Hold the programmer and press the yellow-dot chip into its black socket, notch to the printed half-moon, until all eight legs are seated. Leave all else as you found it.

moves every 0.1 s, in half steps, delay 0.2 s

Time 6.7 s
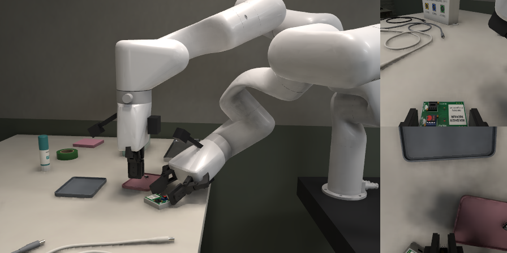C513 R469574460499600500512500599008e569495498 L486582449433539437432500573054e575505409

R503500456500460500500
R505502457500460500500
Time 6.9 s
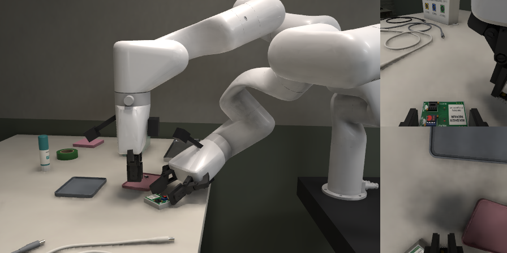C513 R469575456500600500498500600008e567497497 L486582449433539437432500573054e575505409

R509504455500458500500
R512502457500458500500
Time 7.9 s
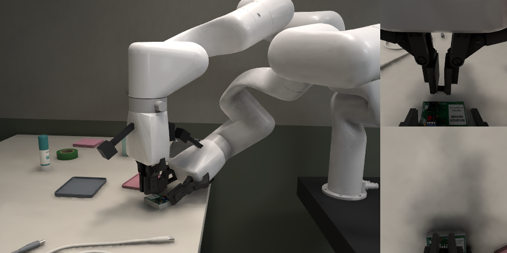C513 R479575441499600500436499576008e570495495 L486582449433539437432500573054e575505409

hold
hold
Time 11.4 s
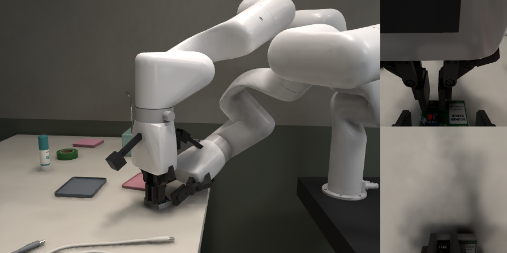C513 R482580441499600500432499573013e571494496 L486582449433539437432500573072e575505409

R500450500 L560454558
R500436500500500500516 L563436560
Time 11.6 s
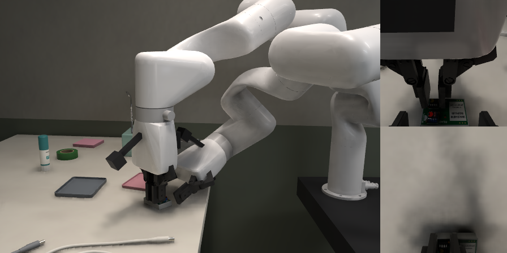C513 R482579441499600500432499573013e571493496 L488581451433539437432501573074e576505409

R500420500 L556434553
R501408498500500500528 L543448539500500500500
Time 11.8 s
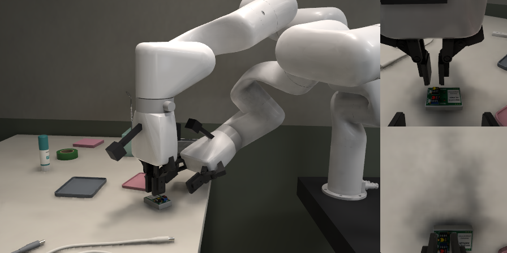C513 R482574441499600500432499573014e572492496 L494576457432539437432500573077e578505411

R500412500 L525472520
R502432501 L507488507500500500503
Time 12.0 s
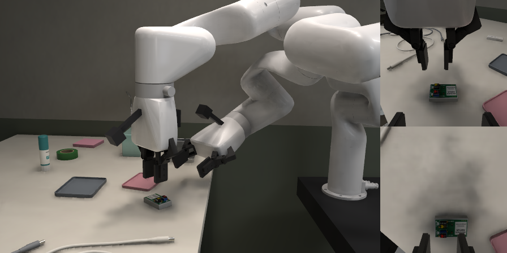C513 R482563441498600500432499573039e573491497 L501569463432539438432500574077e583503412

R502462501 L501498503500500500500
hold
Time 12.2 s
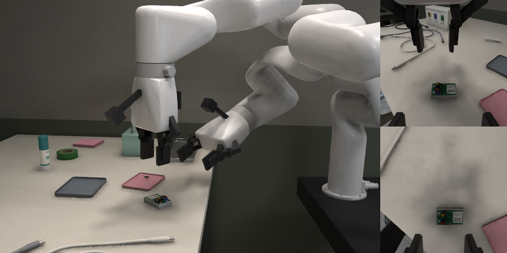C513 R482557441498600500432499573045e574490498 L502567463432539438432500574077e583503413

hold
hold
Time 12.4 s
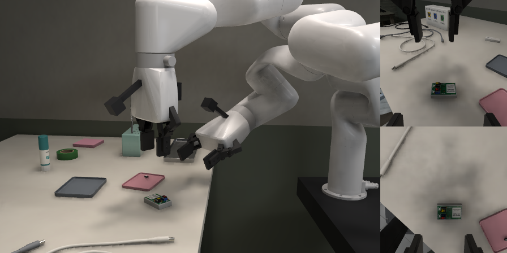C513 R483554441498600500432499573045e574490498 L502567464432539438432500574080e583503413

hold
hold
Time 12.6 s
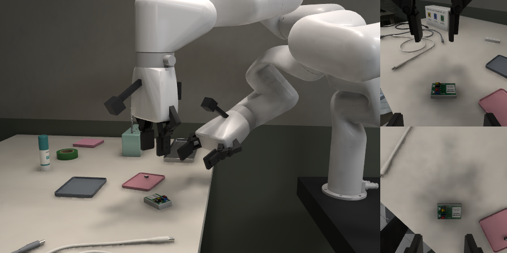C513 R483554441499600500432499573045e574490498 L502567464432539438432500574080e583503413

hold
hold
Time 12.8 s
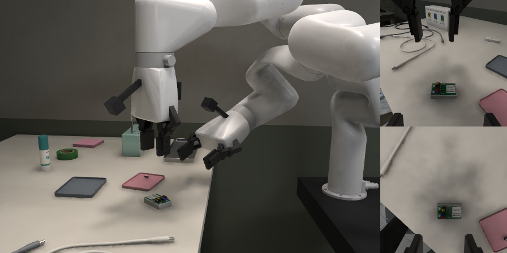C513 R483554441499600500432499573045e574490498 L502567464432539438432500574080e583503413

hold
hold
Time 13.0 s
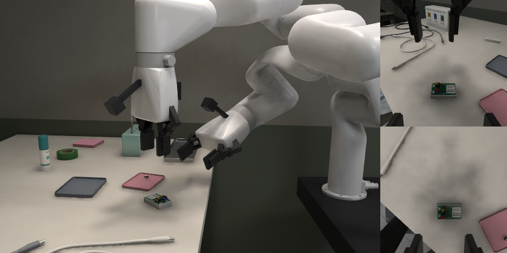C513 R483554441499600500432499573045e574490498 L502567464432539438432500574080e583503413

hold
hold
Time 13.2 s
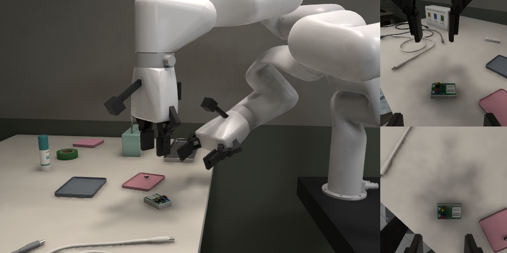C513 R483554441499600500432499573045e574490498 L502567464432539438432500574080e583503413

hold
hold
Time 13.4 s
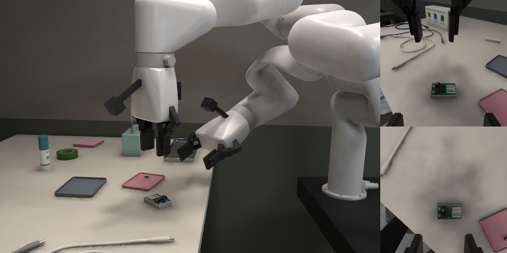C513 R483554441499600500432499573045e574490498 L502567464432539438432500574080e583503413

done
